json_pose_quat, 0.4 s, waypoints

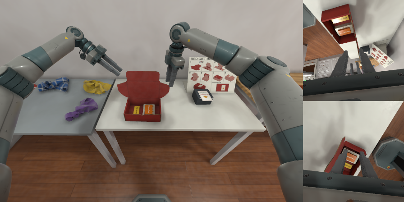R 693 -102 1063, 3 6 -100, -96 -28 -5, 40. L 742 201 1104, -4 -71 -70, 99 -10 4, 35. Base. Head 0 43. Camera 139 2 1437, 72 0 -69, 1 -100 0
{"right": {"position": [0.693, -0.102, 1.063], "rotation": [0.033, -0.799, 0.600, 0.004], "gripper": 0.040}, "left": {"position": [0.742, 0.201, 1.104], "rotation": [0.272, 0.690, 0.613, -0.271], "gripper": 0.035}, "base": [0.000, 0.000, 0.000], "head": [0.006, 0.756]}

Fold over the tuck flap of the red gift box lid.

{"right": {"position": [0.750, -0.113, 1.063], "rotation": [0.040, -0.698, 0.714, 0.038]}, "left": {"position": [0.756, 0.186, 1.100], "rotation": [0.284, 0.655, 0.638, -0.289]}}
